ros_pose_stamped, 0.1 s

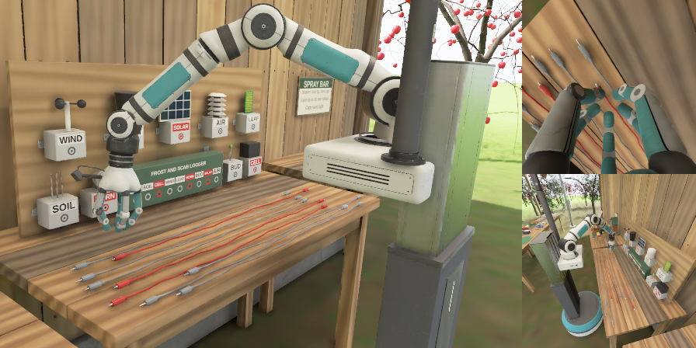R 556 449 86, 0 13 -99, 4 -99 -13, 30, tips 0 -23 147, 21 -7 146, 14 18 146, -14 18 146, -21 -7 146. Base. Camera -370 1099 514, 58 -78 -25, -79 -60 6
pose: {position: {x: 0.5558, y: 0.4487, z: 0.0863}, orientation: {x: -0.998, y: -0.022, z: -0.001, w: 0.065}}
gripper: {position: 0.0295}
thumb: {thumb_x: 0.0000, thumb_y: -0.0231, thumb_z: 0.1465}
index: {index_x: 0.0213, index_y: -0.0068, index_z: 0.1463}
middle: {middle_x: 0.0136, middle_y: 0.0181, middle_z: 0.1462}
ring: {ring_x: -0.0136, ring_y: 0.0181, ring_z: 0.1462}
little: {little_x: -0.0214, little_y: -0.0068, little_z: 0.1463}
base: {forward: 0.0000, left: 0.0000, turn_left: 0.000}

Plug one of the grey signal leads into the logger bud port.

pose: {position: {x: 0.5536, y: 0.4737, z: 0.0695}, orientation: {x: -0.997, y: -0.001, z: 0.005, w: 0.080}}
gripper: {position: 0.0297}
thumb: {thumb_x: 0.0000, thumb_y: -0.0224, thumb_z: 0.1462}
index: {index_x: 0.0216, index_y: -0.0068, index_z: 0.1464}
middle: {middle_x: 0.0139, middle_y: 0.0183, middle_z: 0.1463}
ring: {ring_x: -0.0138, ring_y: 0.0183, ring_z: 0.1463}
little: {little_x: -0.0217, little_y: -0.0068, little_z: 0.1464}
base: {forward: -0.0001, left: 0.0000, turn_left: 0.000}
